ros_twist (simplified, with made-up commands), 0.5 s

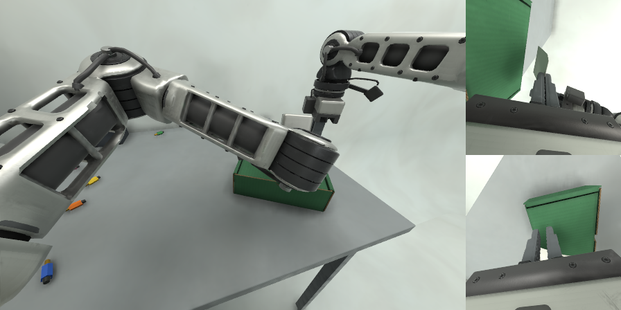R 557 -66 143, 2 0 -100, -100 -6 -2, 12. L 492 7 168, 94 5 -34, 34 1 94, 0. Base. Head 18 34. Camera 124 27 348, 79 26 -55, 31 -95 0

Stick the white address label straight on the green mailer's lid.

right_twist: {linear: {x: 0.000, y: 0.003, z: -0.001}, angular: {x: 0.00, y: 0.00, z: 0.00}}
right_gripper: {position: 0.012}
left_twist: {linear: {x: -0.022, y: -0.004, z: -0.068}, angular: {x: 0.00, y: 0.00, z: 0.00}}
left_gripper: {position: 0.000}
cmd_vel: {linear: {x: 0.000, y: 0.000}, angular: {z: 0.000}}
head: {pan: 0.00, tilt: 0.00}
